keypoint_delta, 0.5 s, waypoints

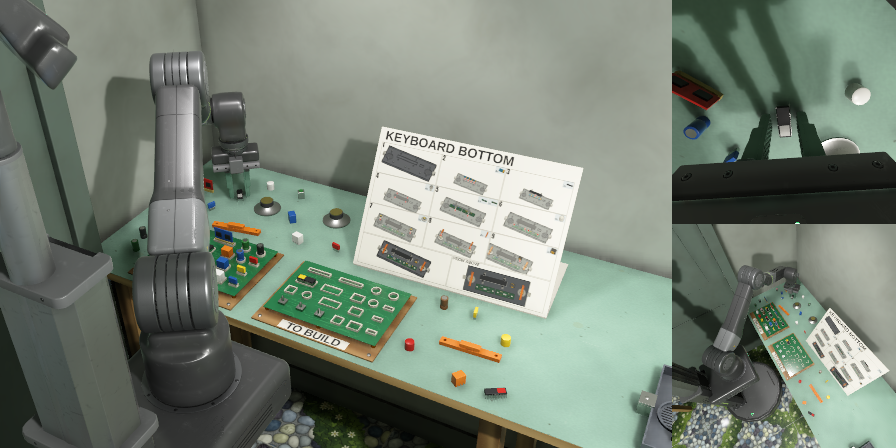R -261 1021 1620, 0 100 0, 99 0 15, 28. Base. Camera 1039, -1 57 82, 100 2 0

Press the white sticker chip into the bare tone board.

R501500500527500505472500497 B500500500
